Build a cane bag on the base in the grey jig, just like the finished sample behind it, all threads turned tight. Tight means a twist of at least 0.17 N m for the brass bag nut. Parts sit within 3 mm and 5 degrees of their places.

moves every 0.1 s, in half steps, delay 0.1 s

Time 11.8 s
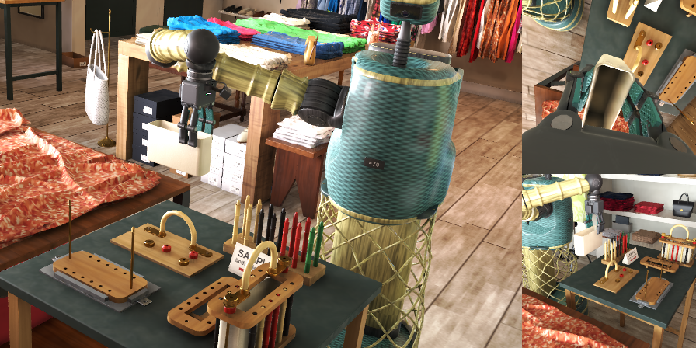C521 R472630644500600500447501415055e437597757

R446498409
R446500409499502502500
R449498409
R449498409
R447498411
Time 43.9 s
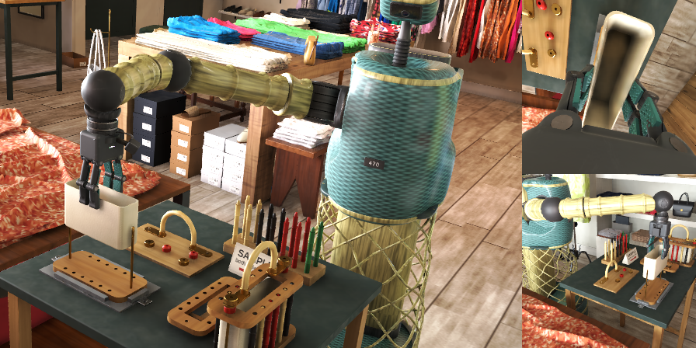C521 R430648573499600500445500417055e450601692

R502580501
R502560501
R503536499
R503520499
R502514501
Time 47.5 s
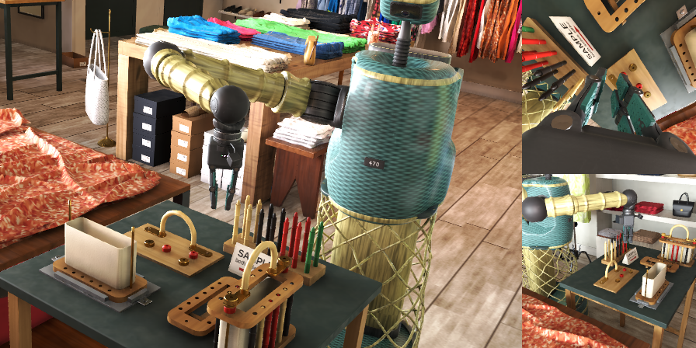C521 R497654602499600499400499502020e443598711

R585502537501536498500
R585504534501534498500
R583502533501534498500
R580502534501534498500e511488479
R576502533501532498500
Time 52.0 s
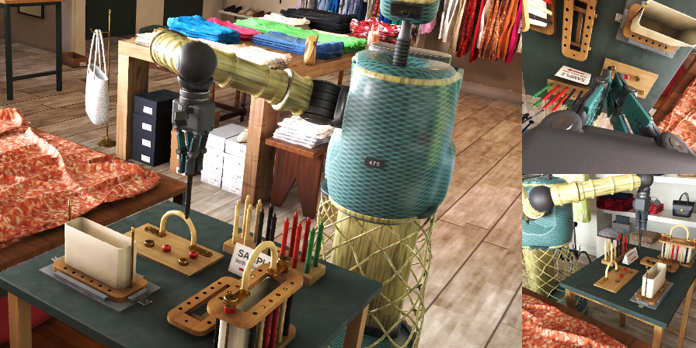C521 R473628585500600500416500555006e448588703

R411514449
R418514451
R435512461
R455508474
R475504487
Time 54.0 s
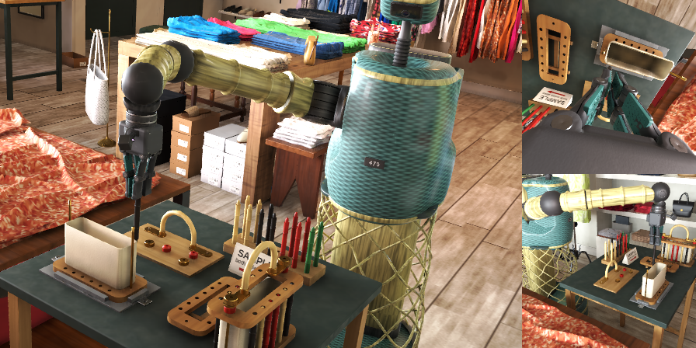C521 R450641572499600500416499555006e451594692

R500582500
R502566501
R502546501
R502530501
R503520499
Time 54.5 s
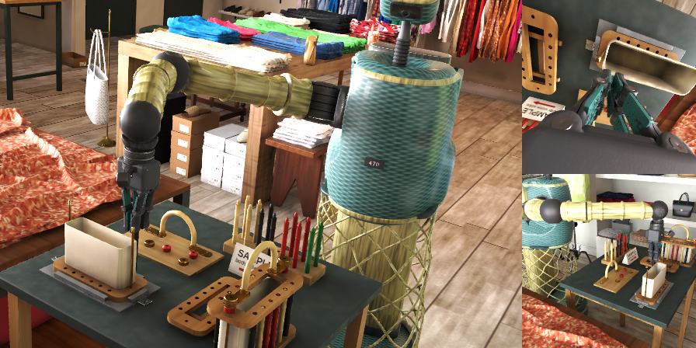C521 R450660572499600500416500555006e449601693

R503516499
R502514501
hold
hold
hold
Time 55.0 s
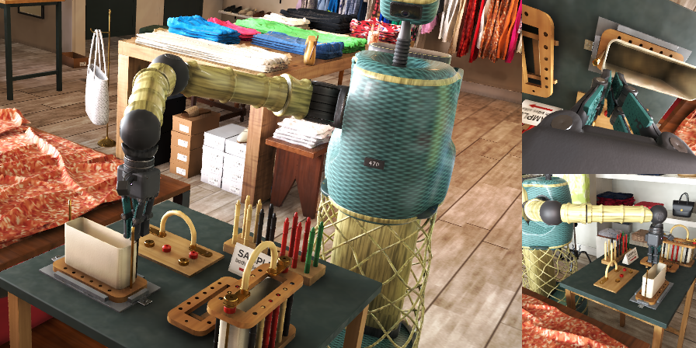C521 R450663572499600500416500555006e449603693

hold
R503500499500502500510
R503500499500502500509
hold
R500498500
R500496500
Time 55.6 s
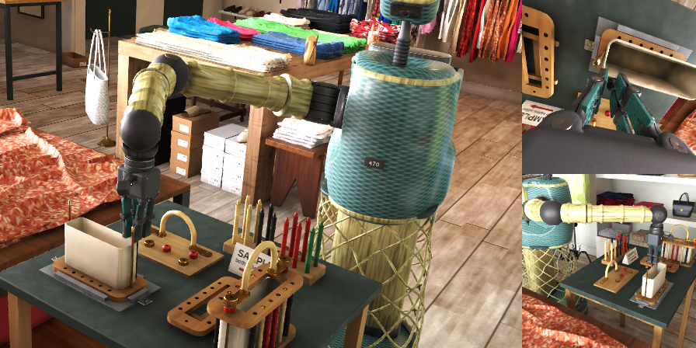C521 R450663572499600500417500555015e449603693

R502482501
R503464502500500500505
R510436506
R521422515e500474512
R546442536
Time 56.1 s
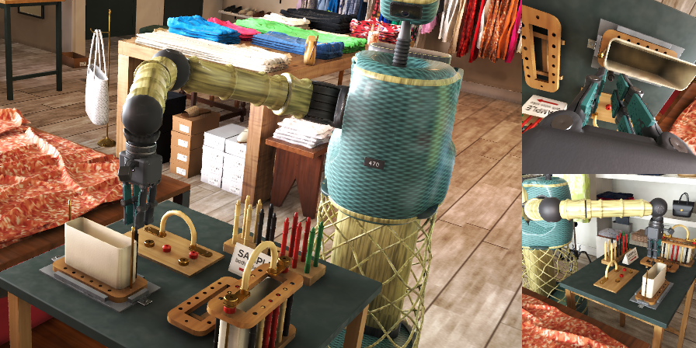C521 R451653573500600499417500555020e449600694

R569474555
R579496566
R582506568
R583512566
R583512566e486506538
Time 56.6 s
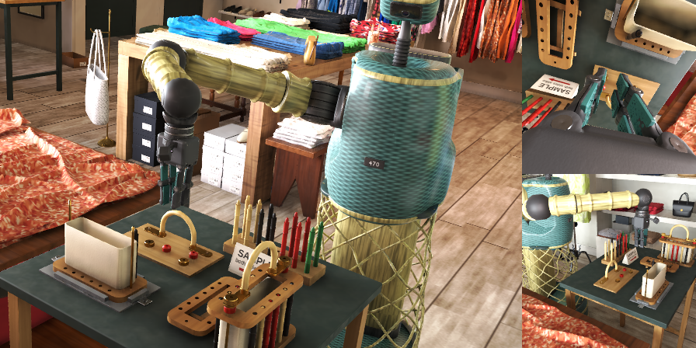C521 R470649589499600499417500555020e445596706

R583510566e487506536
R583510566e490502531
R584510569e492500528
R584512569e493504522
R583512566
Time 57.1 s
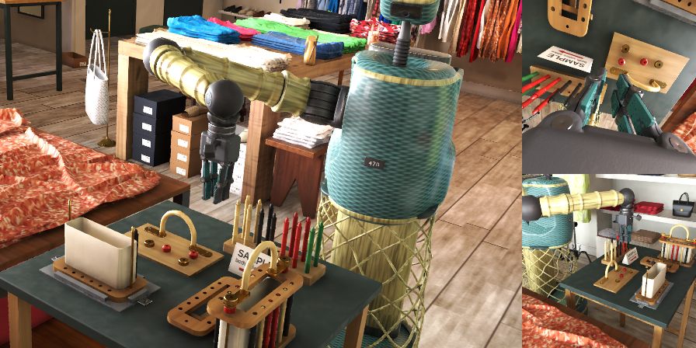C521 R493651607499600499417500555020e441596716

R583512566
R582510565
R577510562
R561508550
R544506535e500502500
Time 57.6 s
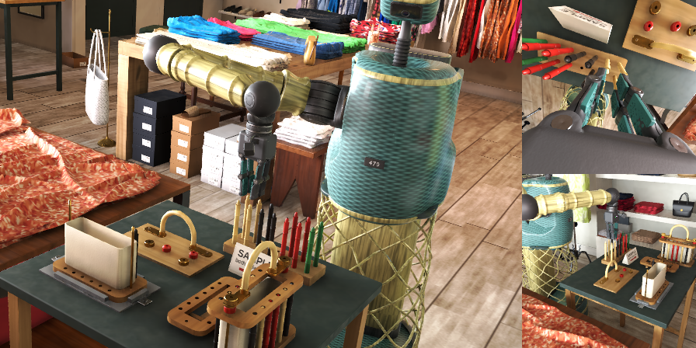C521 R514654625499600499417500555020e440595720

R525506520e499508497
R509504508
hold
hold
R503508499
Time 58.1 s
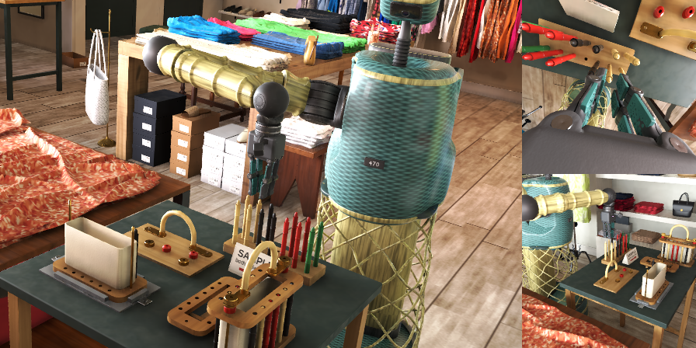C521 R519655628500600499417500555020e440596721

R503518499
R500526500
R500530500
R502526501
R502518501
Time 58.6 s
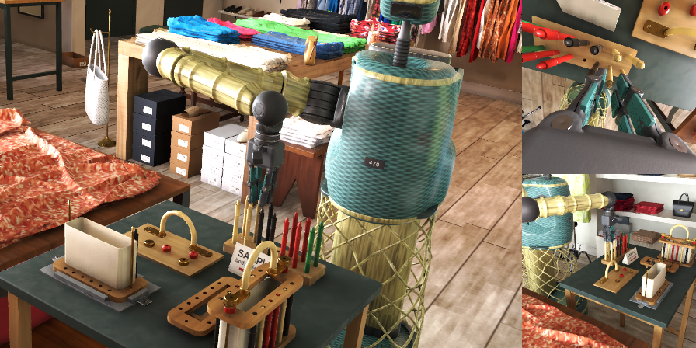C521 R519661628500600500417500555020e440598720

hold
hold
R501500498500498500480
R501500498
hold
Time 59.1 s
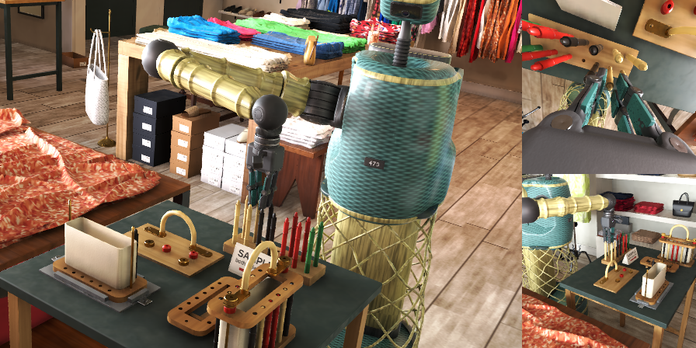C521 R519663628500600500416500555012e440598720

hold
R502496501
R500482500
R500462500
R502432501
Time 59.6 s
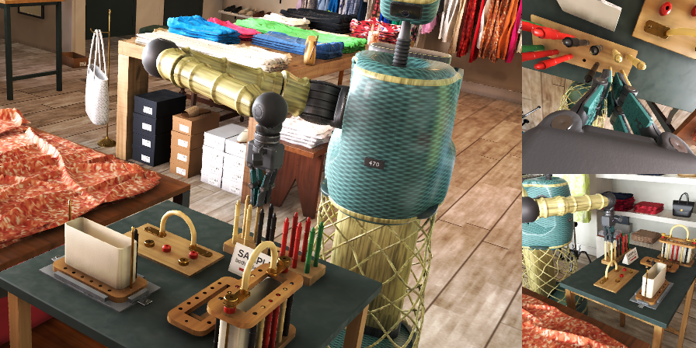C521 R519660628500600499416500555006e440598720

R500408500e508466505
R491396492e508470503
R477398483
R458416469
R439436455
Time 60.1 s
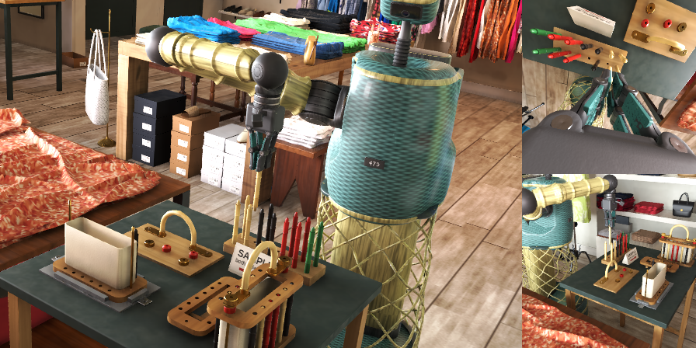C521 R515635626500600499416500555006e442590722

R422464444
R413486439e501506487
R410502437e501514479
R410508437
R412510438
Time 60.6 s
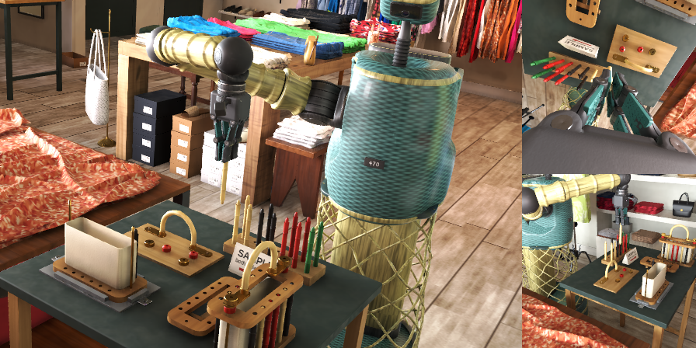C521 R492628610501600500416500555006e443589719

R412508438
R411508435
R411510435e509510463
R410510437e511510460
R410510437e514506455
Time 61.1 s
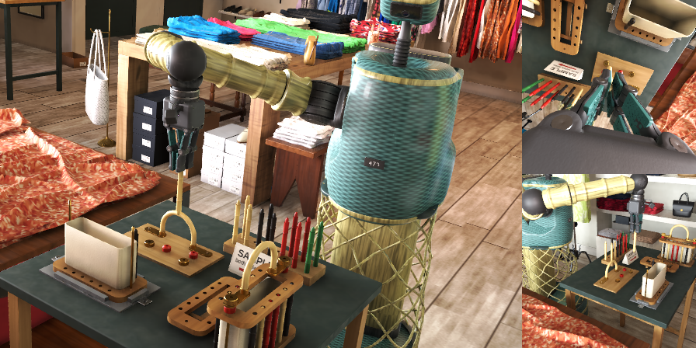C521 R468630592501600500416500555006e445590711

R413508439e516506451
R417508441
R434508451
R451506465
R474502481
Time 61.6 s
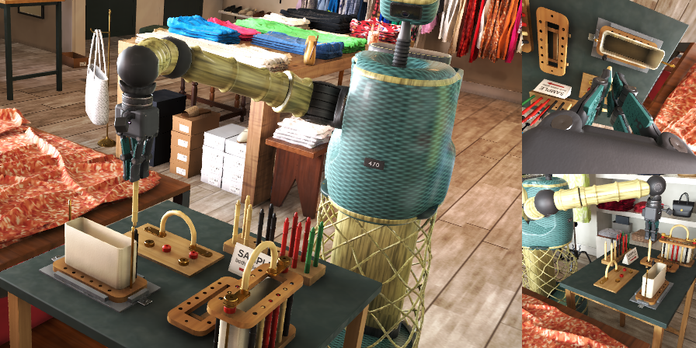C521 R446632577501600500416500555006e449592698

R491502492
hold
hold
hold
hold
R503512499
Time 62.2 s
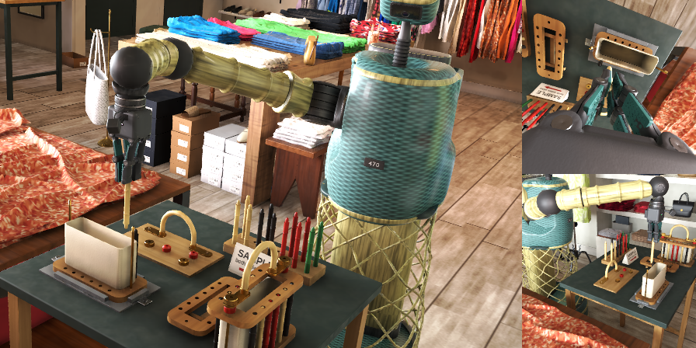C521 R443632576500600500416500555006e450592695

R503530499
R502556501
R502578501
R500586500
R500584500
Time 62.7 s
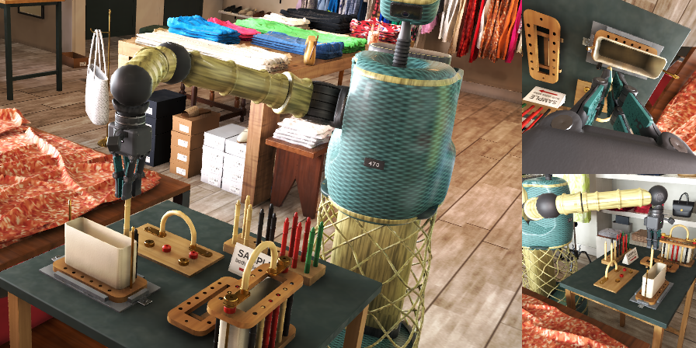C521 R444644576499600500416500555006e449596696

R503564499
R504546500
R503528499e496518500
R502520501
R502516501
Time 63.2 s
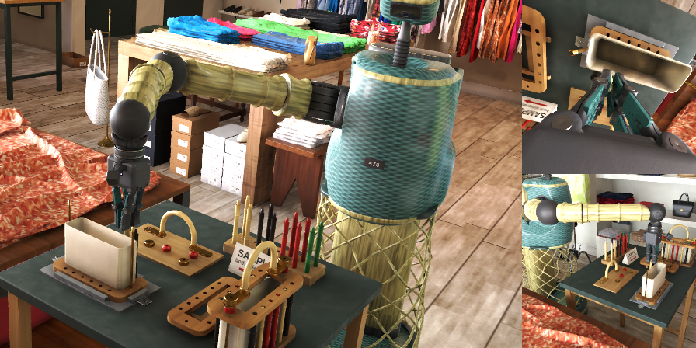C521 R444660576500600500416500555006e447603697

R502514501
hold
hold
hold
R501498498500502500510
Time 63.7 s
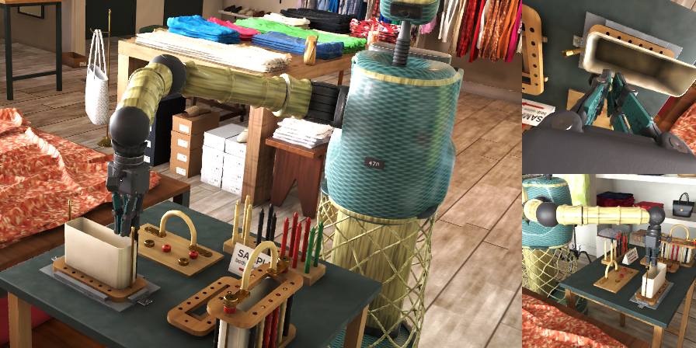C521 R444663576500600500416500555006e447604697

R501498498502502501509
hold
hold
R502490501
R502476501
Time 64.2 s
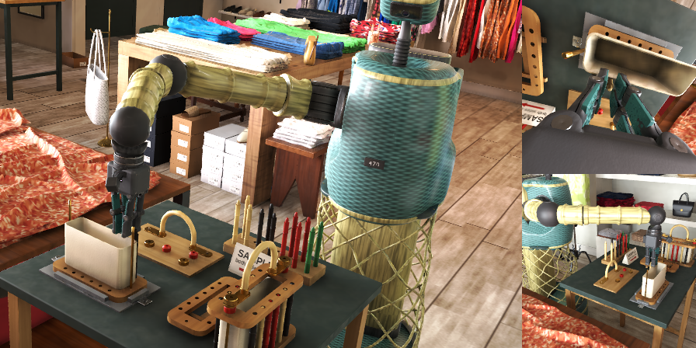C521 R444663576499600500417499555015e447604696

R506452501
R516426505
R538428512500498500505
R570454520
R592484527500500500500
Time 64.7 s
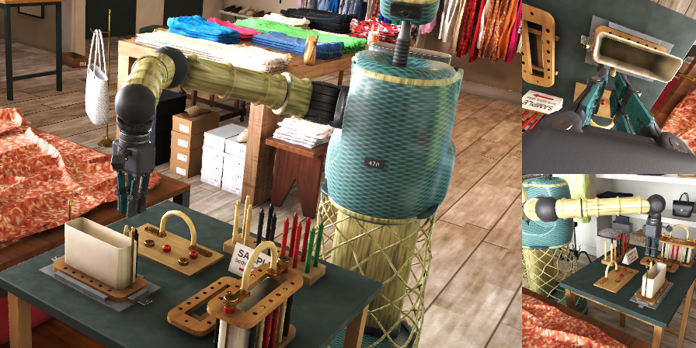C521 R448650577499600500416499555019e448598698

R599500531e491500522
R600506532
R600510532
R601508530
R601508530
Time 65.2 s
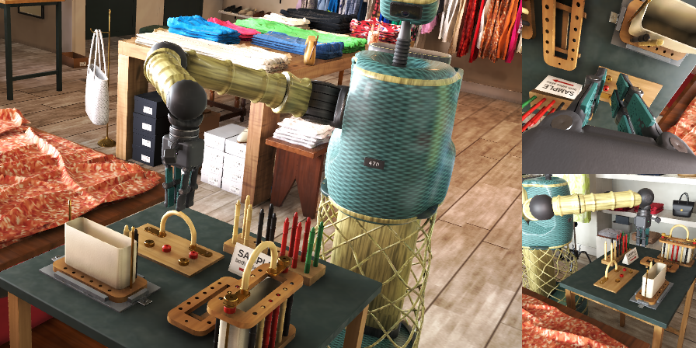C521 R474649585499600499416499555020e446596703

R601508530
R601508530e503502492
R601508530e506500487
R601510530
R601508530
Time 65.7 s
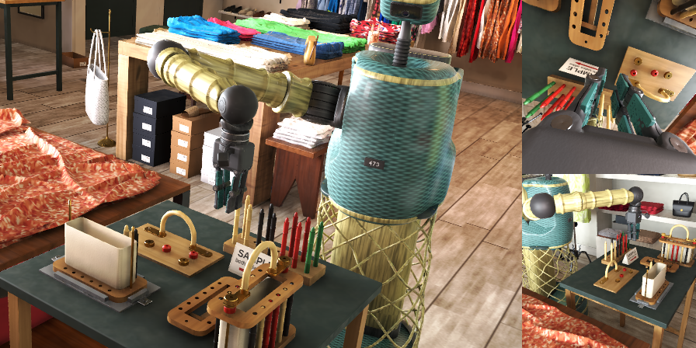C521 R502651594499600499416499555020e447595702

R600508532
R600510532
R600510529e520492465
R598508528e519498462
R597508530
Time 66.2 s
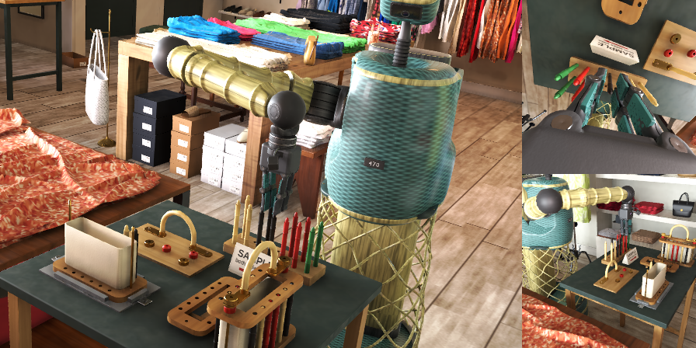C521 R529653602499600500416499555020e451591695

R583506526
R564504519
R540504511
R517502506
hold
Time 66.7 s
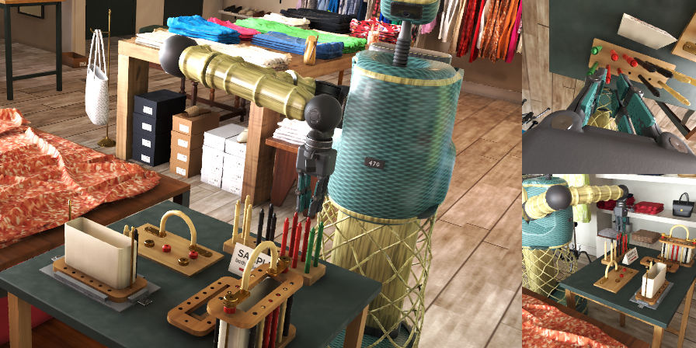C521 R548655608499600500416499555020e457588686

hold
R501500498
hold
hold
R500508500
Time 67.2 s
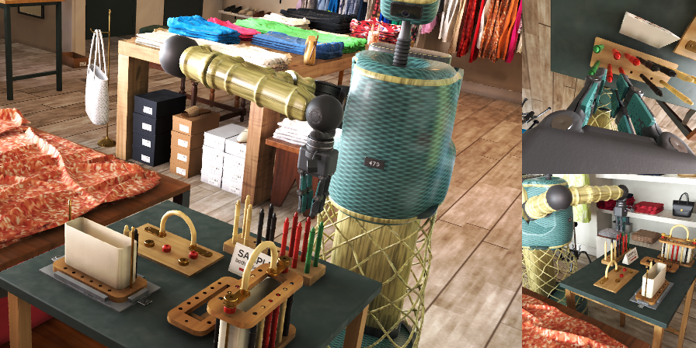C521 R549655609499600500416500555020e457588686

R500518500
R500528500
R500532500
R502526501
R502516501
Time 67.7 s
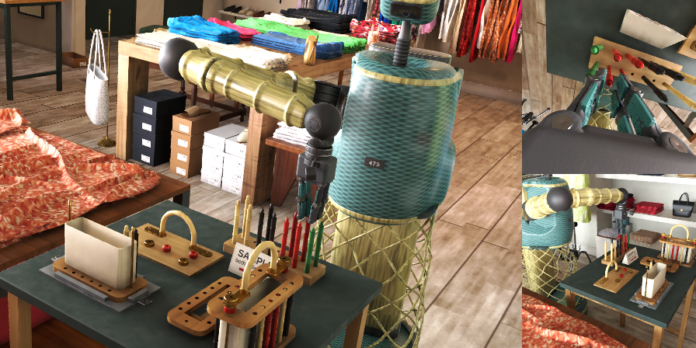C521 R549661609499600500416500555020e456590685

R500508500
hold
hold
R503498499500500500480
hold
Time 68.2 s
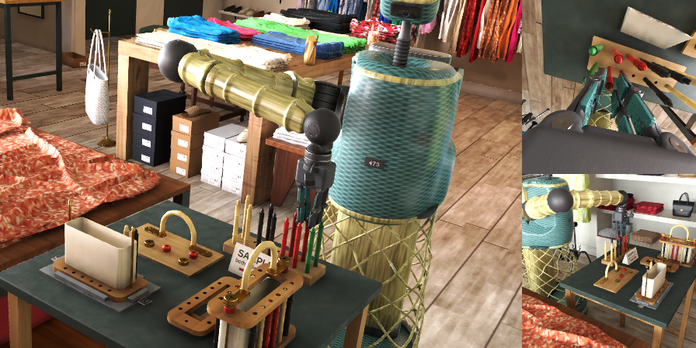C521 R549663609499600500416500555020e456591685

hold
R500500500
R500498500
R500484500
R500466500e500492504
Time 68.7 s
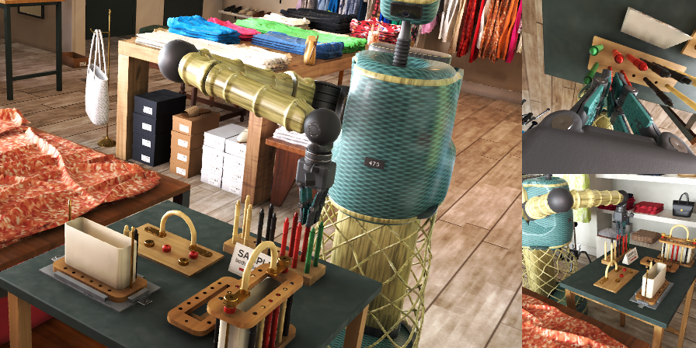C521 R549663609499600500416500555006e456591685

R500438500e502480508
R500416500e507464511
R494402499e506460518
R483400497e504462519
R466406490e499468525
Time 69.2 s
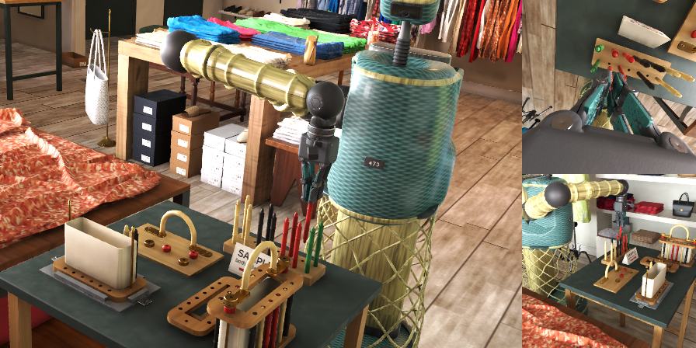C521 R548644608499600500416500555006e457584688

R449416487e495476527
R431434483e488490530
R417454479
R407476475
R401490473
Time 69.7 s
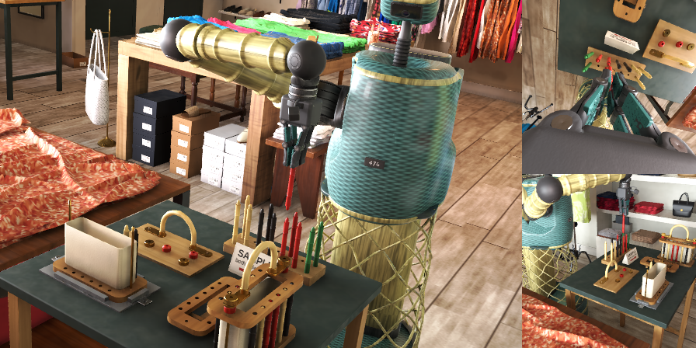C521 R532624604500600500416500555006e455579696

R401502473
R401510473e480528521
R401514473
R401514473
R403514475
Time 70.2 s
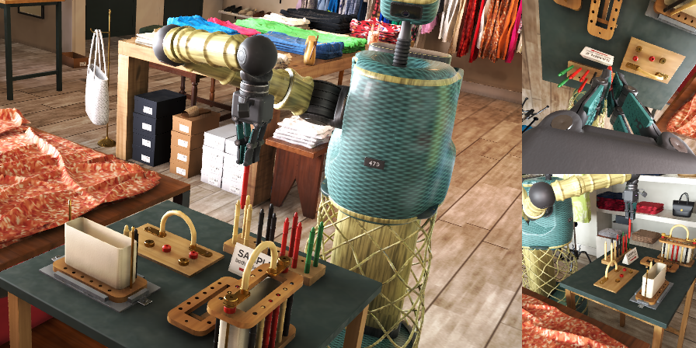C521 R505624597500600500416500555006e449585703

R403514475
R401512473
R401512473
R402514472e496518495
R402514472e497520493
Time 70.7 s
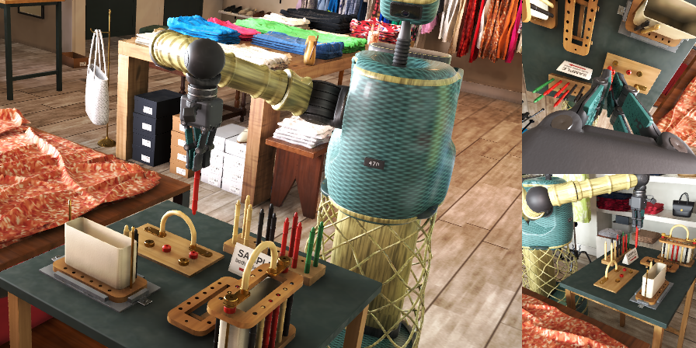C521 R477627590500600500416500555006e447588705

R404514473
R403514475
R405512474
R412512475
R430510480
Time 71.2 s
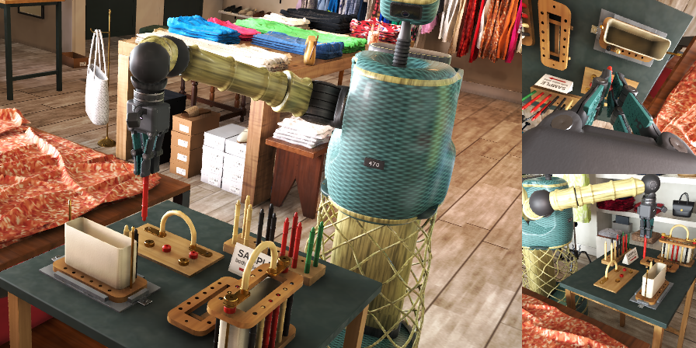C521 R450630583500600501416500555006e447592702

R452506486
R476502492
R495502497
R501500498
hold
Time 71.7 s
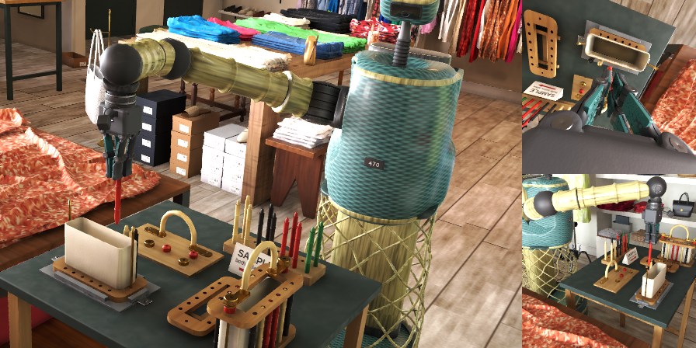C521 R438632580499600500416499555006e449593699

hold
hold
R503514499
R504530500
R503556499
R503576499e488536504
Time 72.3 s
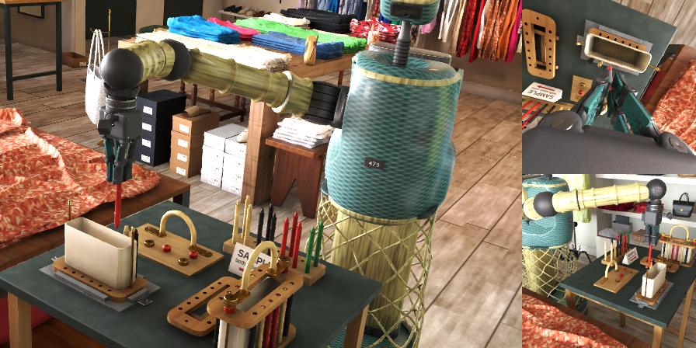C521 R438635579499600500416499555006e448594699

R503586499e487542506
R500584500
R502566501
R502544501
R502528501
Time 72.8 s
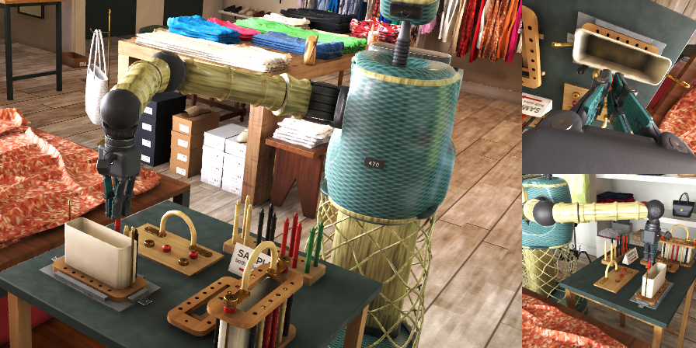C521 R438657579499600500416499555006e445603700

R503520499
R503516499
R502514501
hold
hold
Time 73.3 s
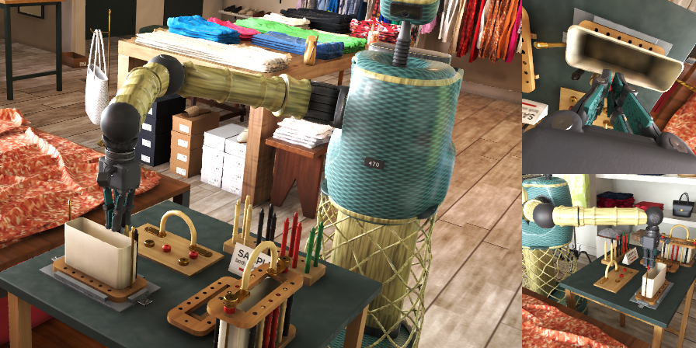C521 R438663579499600500416499555006e445606700

hold
R503500499500500500510
R503500499500500500509
hold
R500498500
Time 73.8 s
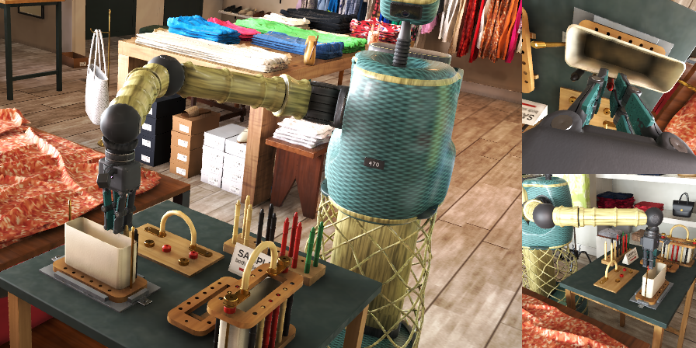C521 R438663579499600500416500555015e445606700

R500490500
R502476501
R506452501
R514426504
R538426512500500500505
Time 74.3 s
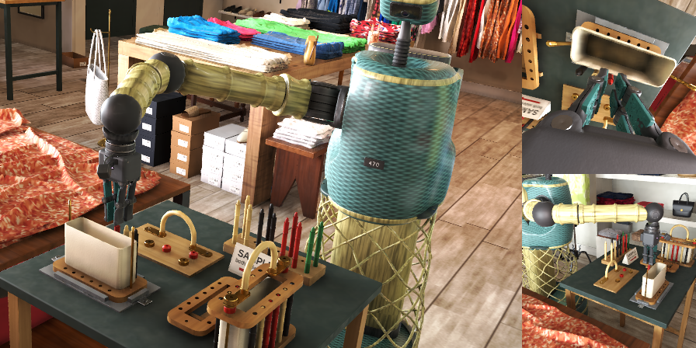C521 R439656580499600500416500555015e445604700

R569454522
R589482527e492494524
R596500532e491500522
R598506533e492500521
R600506532e495498516
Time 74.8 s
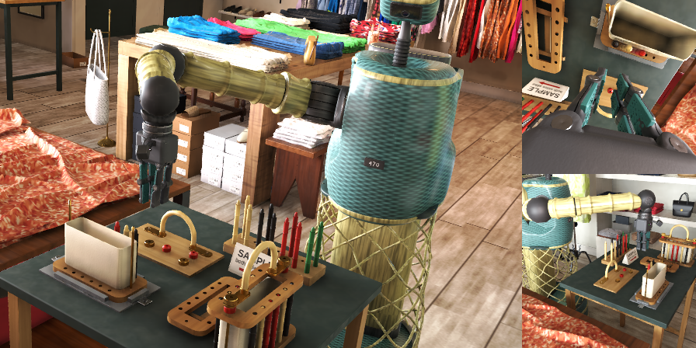C521 R459648586499600500416499555020e444599706

R600508532e497500508
R599510531
R599510531
R599508534
R600506532
